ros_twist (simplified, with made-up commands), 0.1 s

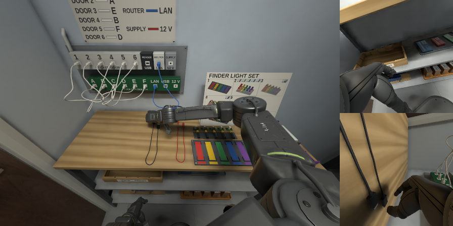R 623 -149 856, 65 -28 -71, 39 92 0, 16, tips 13 19 105, 12 60 105, 5 36 62, -9 33 56, -18 33 50. L 265 16 661, -23 -32 -92, -97 13 20, 81, tips 13 10 103, 18 -89 104, 3 -90 105, -11 -90 102, -24 -88 86. Base. Head -24 40. Camera 130 -36 1326, 70 -31 -64, -41 -91 0

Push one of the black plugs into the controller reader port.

right_twist: {linear: {x: 0.011, y: 0.002, z: -0.070}, angular: {x: 0.00, y: 0.00, z: -0.17}}
right_gripper: {position: 0.016}
right_thumb: {thumb_x: 0.000, thumb_y: 0.000, thumb_z: 0.000}
right_index: {index_x: 0.000, index_y: 0.000, index_z: 0.000}
right_middle: {middle_x: 0.000, middle_y: 0.000, middle_z: 0.000}
right_ring: {ring_x: 0.000, ring_y: 0.000, ring_z: 0.000}
right_little: {little_x: 0.000, little_y: 0.000, little_z: 0.000}
left_twist: {linear: {x: 0.000, y: 0.000, z: 0.000}, angular: {x: 0.00, y: 0.00, z: 0.00}}
left_gripper: {position: 0.081}
left_thumb: {thumb_x: 0.000, thumb_y: 0.000, thumb_z: 0.000}
left_index: {index_x: 0.000, index_y: 0.000, index_z: 0.000}
left_middle: {middle_x: 0.000, middle_y: 0.000, middle_z: 0.000}
left_ring: {ring_x: 0.000, ring_y: 0.000, ring_z: 0.000}
left_little: {little_x: 0.000, little_y: 0.000, little_z: 0.000}
cmd_vel: {linear: {x: 0.000, y: 0.000}, angular: {z: 0.00}}
head: {pan: 0.00, tilt: 0.00}
